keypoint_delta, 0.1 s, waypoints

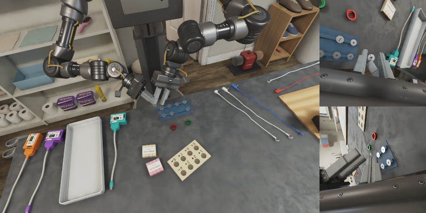R -82 563 460, 73 47 -50, -53 85 4, 0. L -56 540 438, -40 80 -45, -80 -55 -26, 25. Camera 1479, -8 79 60, 100 10 0

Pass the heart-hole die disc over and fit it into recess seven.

R505495496499503500498503499 L498502499500500500500501501
